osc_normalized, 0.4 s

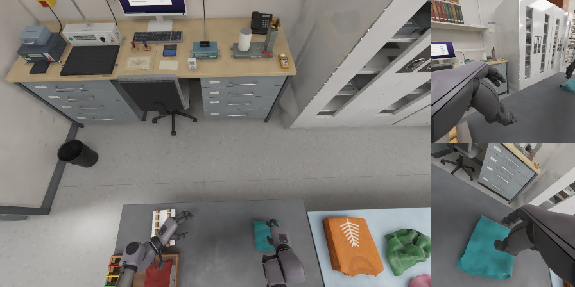R 138 -261 855, -9 4 -100, 98 -19 -10, 53, tips 20 36 124, 26 101 126, 5 106 125, -11 40 66, -27 38 59. L 197 129 900, 13 -68 -72, -88 26 -41, 73, tips 15 -3 124, 24 -91 126, 5 -91 126, -11 -40 66, -27 -37 60. Base. Camera 220 -2 1775, 41 -1 -91, -3 -100 0

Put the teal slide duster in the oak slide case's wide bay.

[0.067, -0.085, 0.006, -0.048, 0.044, -0.121, -0.11, 0.000, 0.000, 0.000, 0.000, 0.000, 0.000, 0.000, 0.000, 0.000, 0.000, 0.000, 0.000, 0.000, 0.000, 0.000, 0.000, 0.000, 0.000, 0.000, 0.000, 0.000, -0.53, 0.000, 0.000, 0.000, 0.000, 0.000, 0.000, 0.000, 0.000, 0.000, 0.000, 0.000, 0.000, 0.000, 0.000, 0.000, 0.000, 0.000, 0.000]
